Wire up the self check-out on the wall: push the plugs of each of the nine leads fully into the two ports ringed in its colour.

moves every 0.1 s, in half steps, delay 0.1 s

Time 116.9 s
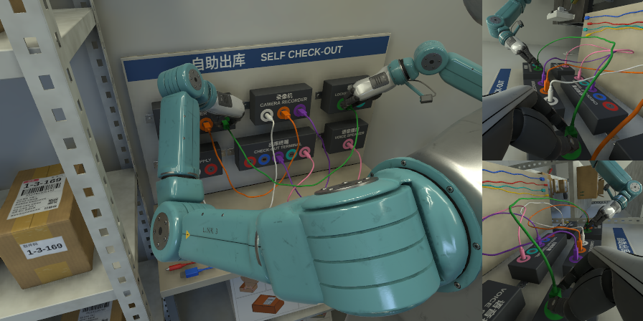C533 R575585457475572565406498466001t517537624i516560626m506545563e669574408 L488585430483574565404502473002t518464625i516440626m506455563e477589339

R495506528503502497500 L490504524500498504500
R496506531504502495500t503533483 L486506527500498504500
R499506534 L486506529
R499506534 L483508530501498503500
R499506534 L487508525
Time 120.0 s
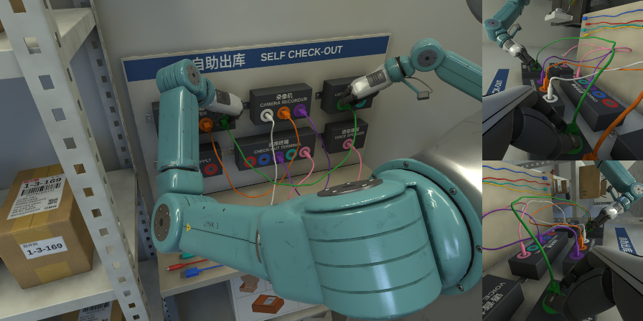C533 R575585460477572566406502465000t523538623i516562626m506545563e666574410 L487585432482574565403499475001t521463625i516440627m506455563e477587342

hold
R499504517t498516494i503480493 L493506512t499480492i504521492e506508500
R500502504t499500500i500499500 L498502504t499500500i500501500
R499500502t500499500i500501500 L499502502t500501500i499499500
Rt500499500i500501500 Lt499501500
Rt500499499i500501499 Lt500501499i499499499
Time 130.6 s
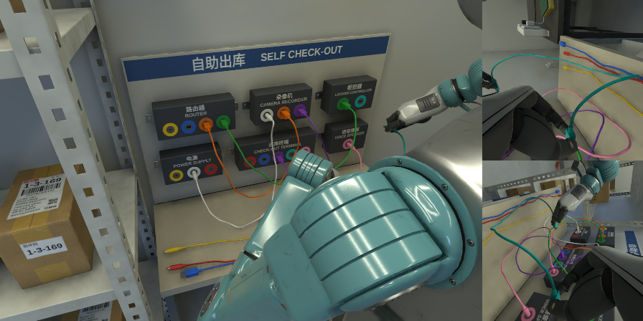C533 R598590434485573566404505473003t515534624i515560626m507545563e688583390 L544621412471567569405492469003t515465624i515439626m507455562e497616322

R481476561518494514500 L499506591511502489500t502487496i502513495e514490539
R479484561512500512500 L487504583508502490500t502485495i503516494e508486538
R480490557508500508500 L482504573507502494500t502483494i503517493e504482536
R484496548 L481502559t502481493i503519493
R488498538502500501500 L485500546t502479492i503521492
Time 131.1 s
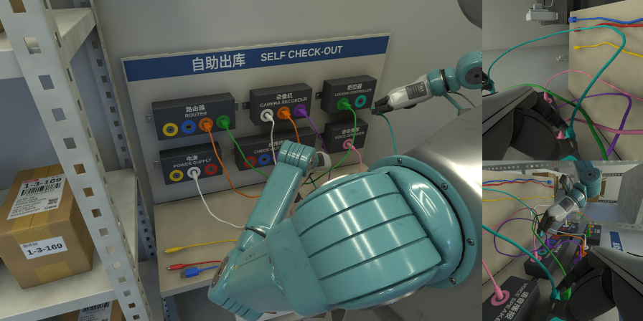C533 R593586449477565572405499470003t515534624i515560626m507545563e682586394 L541622433477564573405500470003t515465624i516440625m507455562e499612332

R493498523 L491498527t502483494i503516494
Lt501490497i502510497
R500500500
L500500500
Lt501490497
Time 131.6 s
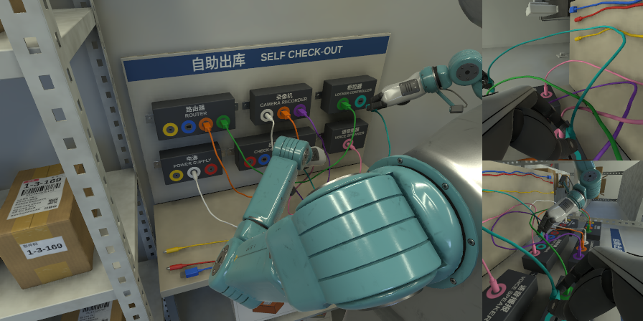C533 R592586452477565573405500470003t515534624i515560626m507545563e680586396 L540622436477564573405500470003t515465624i516439626m507455562e499610335

hold
hold
hold
hold
hold
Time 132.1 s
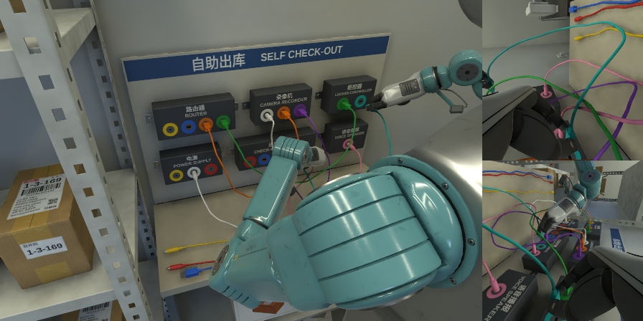C533 R592586452477565573405500470003t515534624i515560626m507545563e680586396 L540622436477564573405500470003t515465624i516439626m507455562e499610335

hold
hold
hold
hold
R496500520500496500500 L495502517498504499500
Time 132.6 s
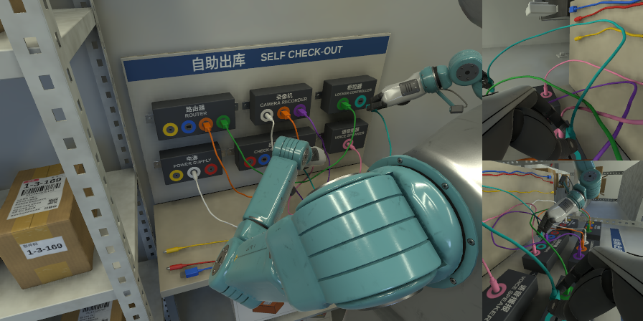C533 R592586452477565573405500470003t515534624i515560626m507545563e680586395 L540622436477564573405500470003t515465624i516439626m507455562e499610335

R493500538498494499500 L488502534497508497500
R491500537498494499500 L487500536497508497500
R492500525 L492498525e489480521
R496498514 L496498516e487484514
R498500510 L496500509e487488510
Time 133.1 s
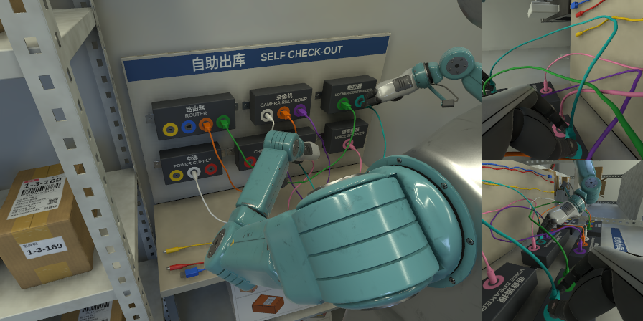C533 R590586459475565571406500467003t515534624i515560626m507545563e675586399 L538622443481565573403501474003t515465624i516439626m507455562e496605341

R497500507 L497500507e491492505
R498500506t501511497i502489497
R499500508t500513496i502487496 L498500506
Rt500515495i502485495 L498502506t501488496i501512496
R499500508t501517494i503483494 L498502506t501489497
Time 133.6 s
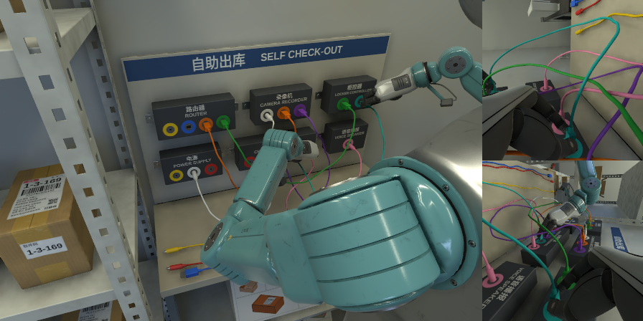C533 R590586460474565571406500466003t516535624i516560626m507545563e674586400 L538622444481565573403501475003t515465624i516439626m507455562e495604341

R499502508t500519493i503481493 Lt501487496i502513496
R499502508t501520492i504479492 L498502506t501485495i503515495
Lt501483494i503517494
Lt502481493i503519493
Rt500519493 Lt502479492i503521491
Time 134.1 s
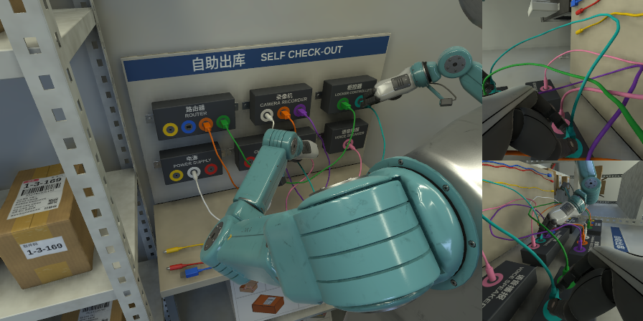C533 R590586460474565571406500467002t516536623i518560626m507545563e674586400 L538622444481565573403501475003t516465624i516440626m507455562e495604342

hold
hold
R498502510 L497504507i503521492
R497502512 L494504508
L494502508
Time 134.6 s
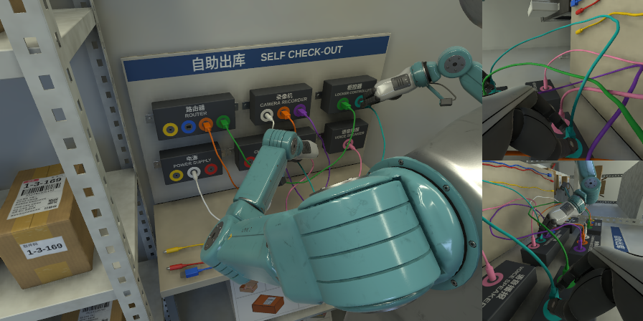C533 R590585461474565571406500466002t516536623i519560626m507545563e674586400 L538622444481566573403501475002t516465624i516440625m507455562e495603342

hold
hold
hold
R502502494
R507502479t501519493
R510502467
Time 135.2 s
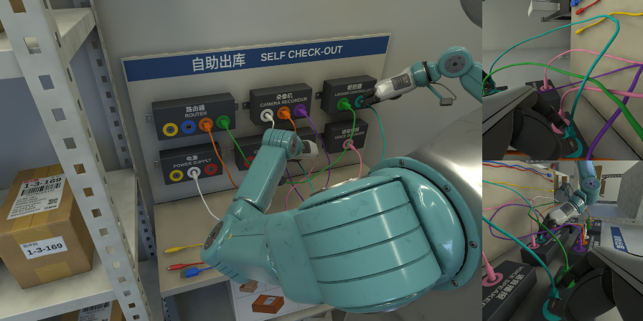C533 R590585459475565571406500467002t514536623i519560626m507545563e676586399 L538622445482566573403501475002t516465624i516440625m507455562e495603342

R512500466t504513496i500485494
R509500480t504508498i498490496
hold
Ri500490497
Ri501491497
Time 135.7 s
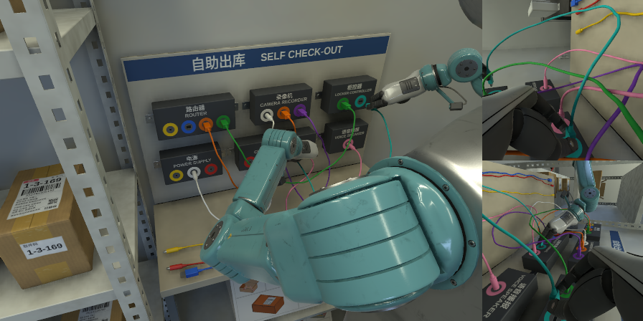C533 R592585454475565571406500467003t516534624i516560625m507545563e679585397 L538622445482566573403501475002t516465624i516440625m507455562e495603342

R500500500
hold
hold
R499502502
hold
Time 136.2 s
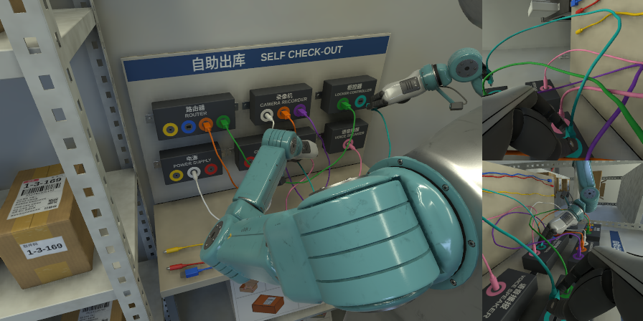C533 R592585454475565571406500467003t517534624i516560625m507545563e679585396 L538622445482566573403501475002t516465624i516440625m507455562e495603342

hold
R491502516498500499500
R486502529496500498500
R487502531t500510497
R491500522
